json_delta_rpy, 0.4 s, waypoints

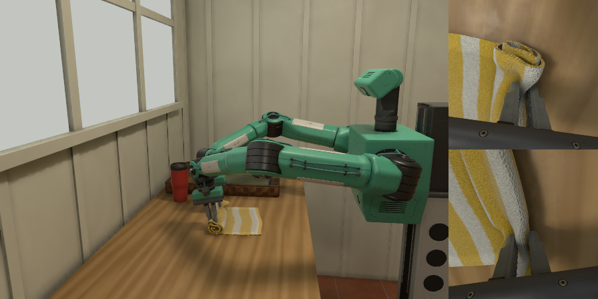R 681 -82 40, -17 -1 -99, 98 5 -17, 15. L 665 80 40, -17 -1 -99, 98 5 -17, 10. Base. Camera 400 1331 585, 17 -96 -21, -99 -17 -1

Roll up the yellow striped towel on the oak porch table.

{"right": {"position": {"x": -9.8, "y": -1.3, "z": 8.0}, "rotation": {"roll": 0.6, "pitch": -10.0, "yaw": -0.1}, "grip": 0.09}, "left": {"position": {"x": -11.4, "y": -0.2, "z": 7.0}, "rotation": {"roll": 0.5, "pitch": -10.2, "yaw": 0.0}, "grip": 0.07}}
